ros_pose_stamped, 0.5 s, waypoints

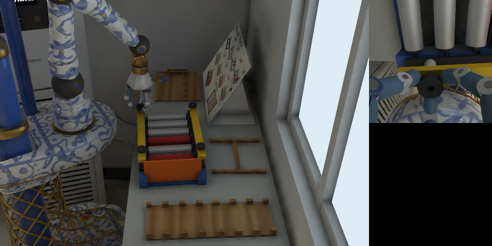R 303 -66 117, -3 2 -100, -85 -53 2, 28, tips 0 -22 146, 20 11 146, -19 11 146. Base. Camera -302 -1437 1071, 41 71 -57, 87 -50 0
pose: {position: {x: 0.3031, y: -0.0661, z: 0.1172}, orientation: {x: -0.873, y: 0.487, z: 0.019, w: 0.001}}
gripper: {position: 0.0285}
thumb: {thumb_x: 0.0000, thumb_y: -0.0220, thumb_z: 0.1461}
index: {index_x: 0.0202, index_y: 0.0112, index_z: 0.1458}
middle: {middle_x: -0.0187, middle_y: 0.0109, middle_z: 0.1464}
base: {forward: 0.0000, left: 0.0000, turn_left: 0.000}

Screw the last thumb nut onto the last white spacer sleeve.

pose: {position: {x: 0.3034, y: -0.0659, z: 0.1167}, orientation: {x: -0.950, y: 0.311, z: 0.002, w: 0.001}}
gripper: {position: 0.0357}
thumb: {thumb_x: 0.0000, thumb_y: -0.0262, thumb_z: 0.1462}
index: {index_x: 0.0221, index_y: 0.0122, index_z: 0.1458}
middle: {middle_x: -0.0226, middle_y: 0.0131, middle_z: 0.1463}
